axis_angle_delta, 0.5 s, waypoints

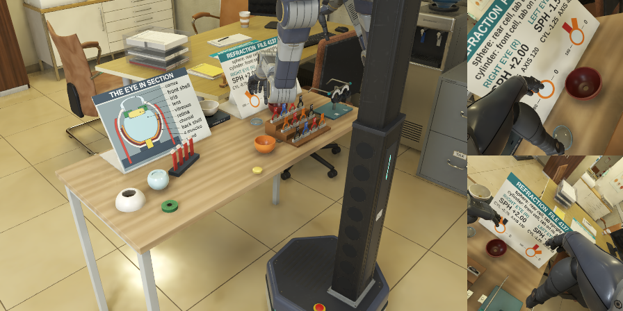R 349 -349 348, 0 0 -100, 100 0 0, 96, tips 15 -12 123, 21 106 124, 4 106 125, -13 107 122, -28 104 102. L 466 -138 111, 0 1 -100, -80 60 0, 96, tips 15 15 121, 21 -109 122, 4 -110 124, -13 -110 120, -28 -107 100. Base. Camera -599 1264 891, 56 -64 -52, -76 -65 -2

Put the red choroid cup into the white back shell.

right position: 0.1 0.0 0.0
left position: -1.7 -9.4 -2.6; rotation: -0.04 0.02 -1.00 8.0; gripper: 9.6; thumb: 0.0 -0.1 0.1; index: 0.0 0.0 -0.1; middle: 0.0 0.0 0.0; ring: 0.0 0.0 0.0; little: 0.0 0.0 0.0
base: 0.0 -0.1 0.0
